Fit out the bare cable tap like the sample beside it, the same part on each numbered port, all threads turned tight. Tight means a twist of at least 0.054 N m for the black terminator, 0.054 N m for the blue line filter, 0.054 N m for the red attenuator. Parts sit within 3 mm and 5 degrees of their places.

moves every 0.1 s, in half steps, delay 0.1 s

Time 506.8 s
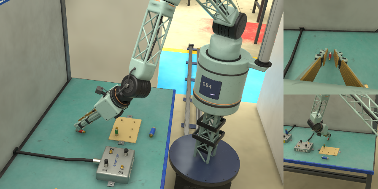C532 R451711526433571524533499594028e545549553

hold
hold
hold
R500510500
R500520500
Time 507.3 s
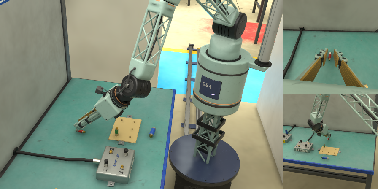C532 R451711526433571524533500594028e544549553

R500528500
R500528500
R500520500
R500512500
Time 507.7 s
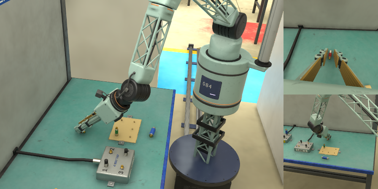C532 R451716526433571524533499594028e543553551

R500504500
hold
hold
hold
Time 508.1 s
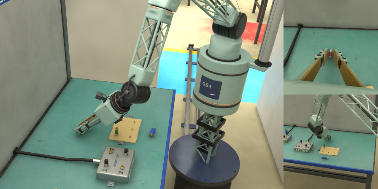C532 R451717526433570524533499594028e543554551

R500502500500500500472
hold
hold
hold
hold
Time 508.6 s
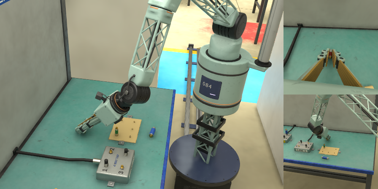C532 R451717526433570524533500594013e543554551

hold
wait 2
R504480495503496499500
R508462490509492499500
R517456483518486498500
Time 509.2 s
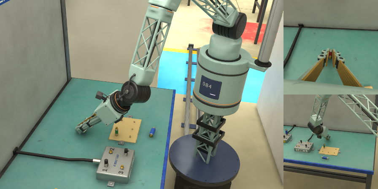C532 R452714525433570524530497595012e544551551

R520468473525480496500
R523478470529478495500
R524480468532476494500
R523484470532476494500
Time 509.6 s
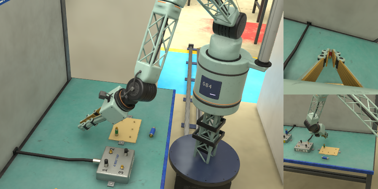C532 R456708520432568526515477596012e550550548

R523486470530478494500
R524488468530478494500
R523490470531478492500
R524490468531478492500
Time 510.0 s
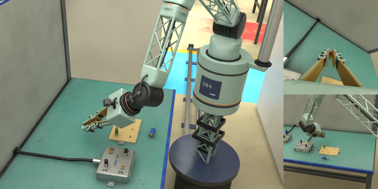C532 R461706514431566529499459591012e554551545

R523488470531478492500
R526490469531478490500
R524492468531478490500
R524494468531480490500
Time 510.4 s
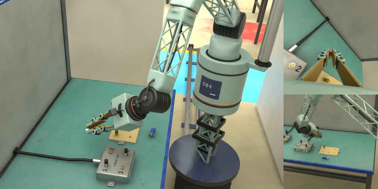C532 R466703507430564533480438576012e560554539

R524494468529480489500
R524492468530480487500
R523492470530480487500
R524494468531480485500
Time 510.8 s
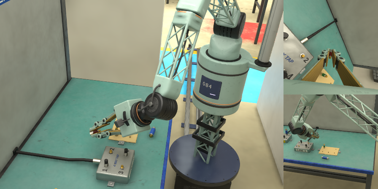C532 R471702501431562537464426557012e564557535

R524494468531480485500
R524494468529480485500
R524494468529480485500
R525494466529480485500
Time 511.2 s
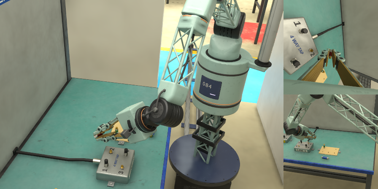C532 R477700494433562540449421534012e568560531

R524496468529482483500
R524496468528482482500
R524496468526482482500
R524496468526480480500
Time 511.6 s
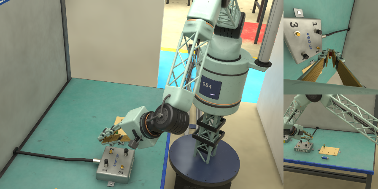C532 R482699487435562544435425511012e571564527

R522496468526480480500
R524496468526480480500
R524496468524480479500
R524496468524480479500
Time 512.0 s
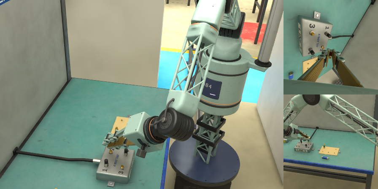C532 R486698480438563547425436487012e573568524

R524496468525482477500
R522498468523482476500
R522498468523480476500
R523498470521480476500
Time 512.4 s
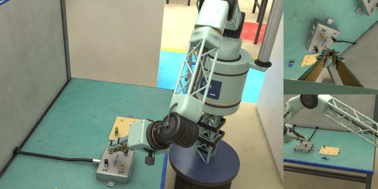C532 R491698474443565550418454467012e575573520

R524498468521480476500
R524498468519480475500
R522498468519478475500
R521500469518478473500
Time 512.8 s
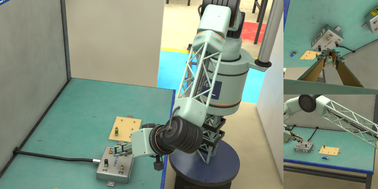C532 R496697467447567552418475449012e576578518

R521500471518480474500
R518502474514482477500
R516502480511484481500
R511504487507490486500
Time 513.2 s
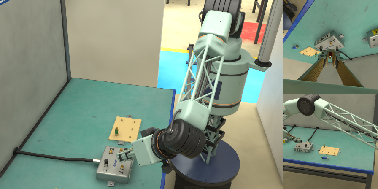C532 R500697462452570553423495437012e577583515

R505504493505494493500
R501502496
hold
hold
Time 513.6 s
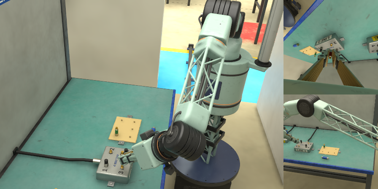C532 R501698461453570553424499434012e577585515

hold
R500506500
R500514500
R500520500
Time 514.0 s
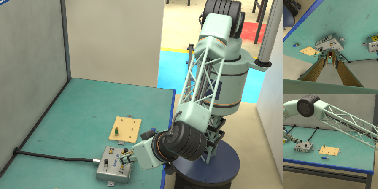C532 R501699461453571553424499434012e577585515

R500522500
R500520500
R500516500
R500510500
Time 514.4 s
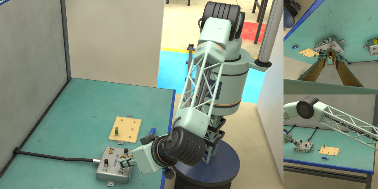C532 R501703461453570553424499435012e576588514

R500506500
R500506500
R500508500
R500508500
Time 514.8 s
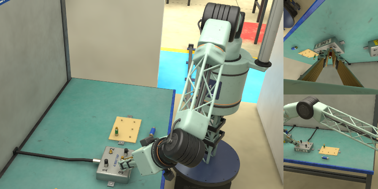C532 R501705461453570553424499434012e576589514

R500508500
hold
R500502500
hold
hold
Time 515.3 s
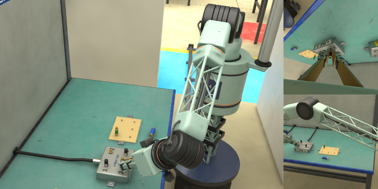C532 R501705461453570553424499434012e576589513

R500502500501500498510
hold
hold
hold
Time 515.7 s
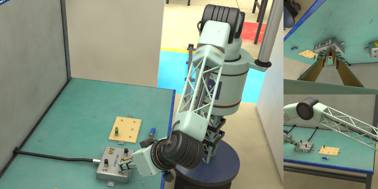C532 R501706461453570554424500434021e576590513

hold
hold
R498500499496500499500
R497498501490500492500
R496496505484500486500
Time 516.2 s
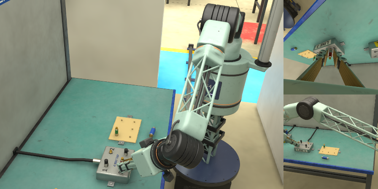C532 R501706461455573552425499434023e575588514

R495494507478500479500
R495494507473500475500
R495492507471500475500
R495492507471500473500
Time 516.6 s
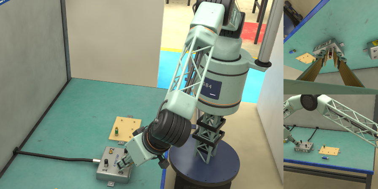C532 R500705462465586538425499434023e570572523

R496496505471500473500
R494494506470502472500
R494496506470502472500
R493496508471500473500
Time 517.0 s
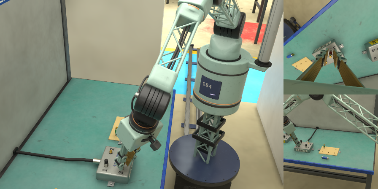C532 R499704463481596521425499434023e562560534

R493498508471500473500
R494496506473500475500
R494494504478500479500
R497498503484482484500
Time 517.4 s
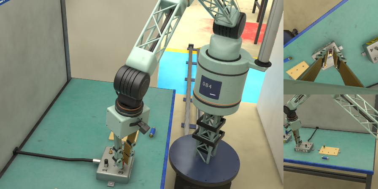C532 R498703465496600504425500434023e554552543

R497500501493450491500
R499500502498426495500
R503500499501418498500
R500500500500416500500
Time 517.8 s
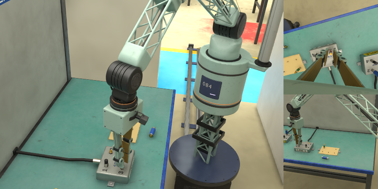C532 R498703465500600500461500408023e552552545

R500500500500416500500
R500500500500416500500
R500502500500418500500
R502502501500418500500
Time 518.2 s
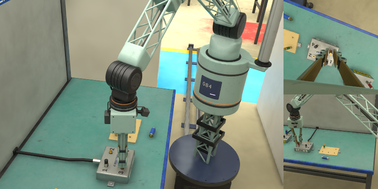C532 R498703465500600500520500402023e552552545

R500500500500416500500
R500498500500422500500
R500500500500450500500
R500500500
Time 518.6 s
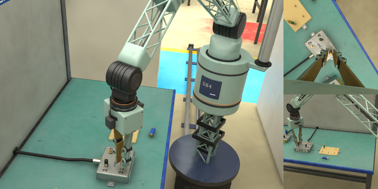C532 R498703465500600500566500425023e552551545

R500500500500498500500
hold
R500500500500504500477
R500500500500516500500
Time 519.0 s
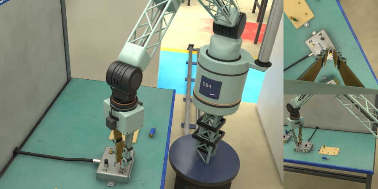C532 R498703465500600500566500425023e552551545

R500500500500532500500
R500500500500556500500
R500500500500574500500
R500500500500582500500
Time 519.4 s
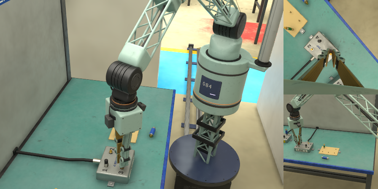C532 R498703465500600500535500406013e552552545

R500500500500584500500
R500500500500584500500
R500500500500582500500
R500500500500582500500
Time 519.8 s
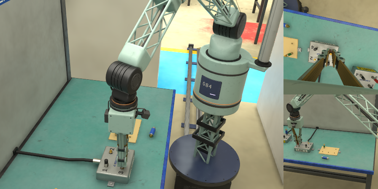C532 R498703465500600500476500403013e552552545

R500500500500584500500
R500500500500584500500
R500500500500584500500
R500500500500582500500
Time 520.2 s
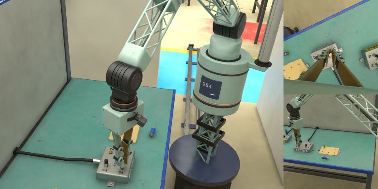C532 R498703465500600500425500434013e552552545

R500500500500584500500
R500500500500584500500
R500500500500584500500
R500500500500582500500
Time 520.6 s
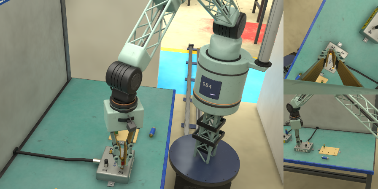C532 R498703465500600500401500488013e552552545

R500500500500582500500
R500500500500584500500
R500500500500584500500
R500500500500584500500
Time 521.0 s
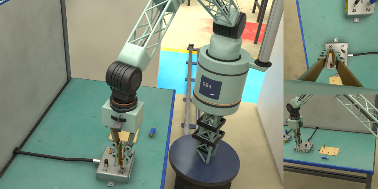C532 R498703465500600500408500540013e552552545

R500500500500582500500
R500500500500582500500
R500500500500584500500
R500500500500584500500
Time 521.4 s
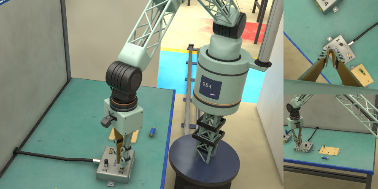C532 R498704465500600500454500589013e552552545

R500500500500584500500
R500500500500582500500
R500500500500582500500
R500500500500584500500
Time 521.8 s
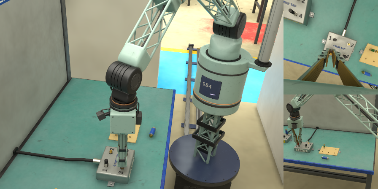C532 R498704465500600500512500599013e552552545

R500500500500584500500
R500500500500584500500
R500500500500584500500
R500500500500584500500
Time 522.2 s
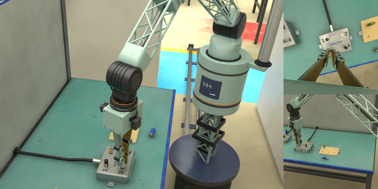C532 R498704465500600500567500575013e552552545

R500500500500582500500
R500500500500582500500
R500500500500584500500
R500500500500584500500
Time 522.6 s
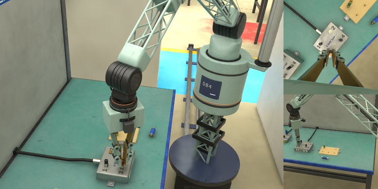C532 R498704465500600500597500524013e552552545

R500500500500582500500
R500500500500582500500
R500500500499574502500
R500500500500544500500
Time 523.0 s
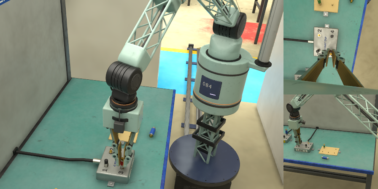C532 R498704465500600501594500467013e552552545

hold
hold
R500500500500484500510
R500500500500466500508
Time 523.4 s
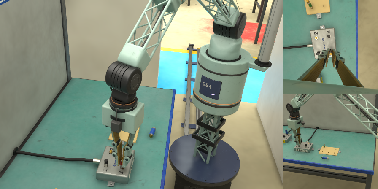C532 R498704465500600500592500462013e552552545

R500500500500444500500
R500500500500426500500
R500500500500416500500
R500500500500416500500
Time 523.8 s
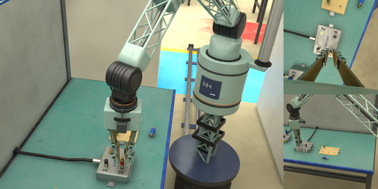C532 R498704465500600501599500512021e552552545

R500500500500416500500
R500500500500416500500
R500500500500416500500
R500500500500416500500
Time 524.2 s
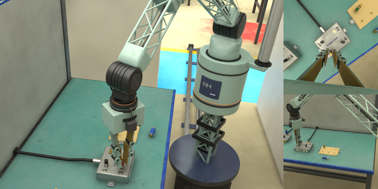C532 R498704465500600500574500567021e552552545

R500500500500416500500
R500500500500416500500
R500500500500416500500
R500500500500416500500
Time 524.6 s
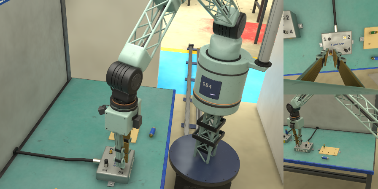C532 R498704465500600500523500597021e552552545

R500500500500416500500
R500500500500416500500
R500500500500416500500
R500500500500416500500
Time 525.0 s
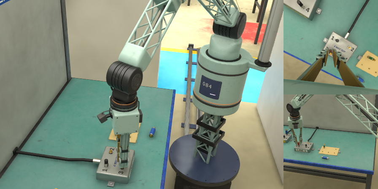C532 R498704465500600500463500593021e552551545

R500498500500416500500
R498498499500416500500
R498500499500416500500
R500502500500416500500
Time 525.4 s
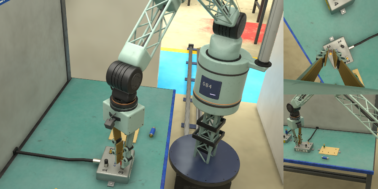C532 R497703465500600500416500555021e552551546

R502500501500416500500
R500500500500416500500
R501500498500416500500
R500500500500416500500
